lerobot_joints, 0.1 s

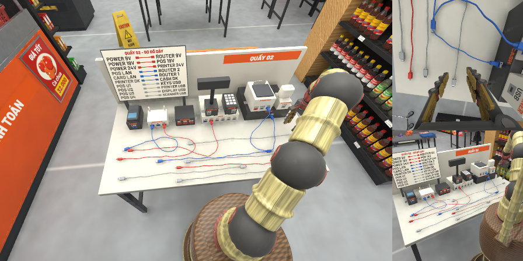R joints 58 42 20 67 1 51 36, 416 -604 913, 0 1 -100, 100 -7 0, 50. Torso joints 253. Base. Camera 43 157 1735, 54 -21 -82, -36 -93 0
{"j1.pos": 57.7, "j2.pos": 41.7, "j3.pos": 19.6, "j4.pos": 67.5, "j5.pos": 0.7, "j6.pos": 51.3, "j7.pos": 35.9, "grip.pos": 38, "t1.pos": 252.7, "forward.pos": 0.0, "left.pos": 0.0, "turn_left.pos": 0.0}

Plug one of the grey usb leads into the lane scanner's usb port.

{"j1.pos": 60.3, "j2.pos": 46.7, "j3.pos": 18.8, "j4.pos": 63.2, "j5.pos": 0.6, "j6.pos": 50.7, "j7.pos": 41.4, "grip.pos": 38, "t1.pos": 252.6, "forward.pos": 0.2, "left.pos": -0.1, "turn_left.pos": 0.0}
